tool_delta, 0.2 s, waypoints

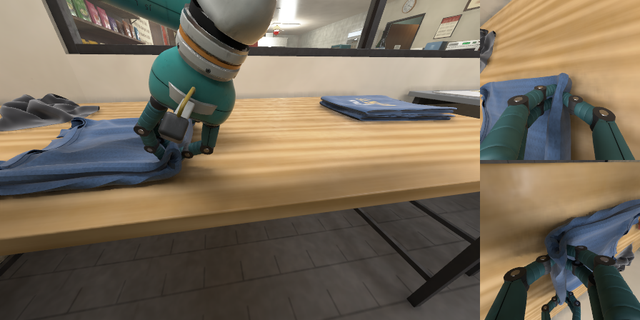R -105 113 228, -50 80 32, -86 -48 -15, 3, tips 0 -11 145, 12 11 146, -12 8 147. L -134 116 427, -50 75 44, 86 48 15, 3, tips 0 9 144, 12 -10 147, -12 -13 146. Base. Head 0 30. Camera 950, 0 50 87, 100 0 0

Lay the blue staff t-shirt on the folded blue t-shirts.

R492511483498500501497t500532479i500476487m500472484 L512488482495501496497t500474485i500525487m500523489 B500500500 E500500
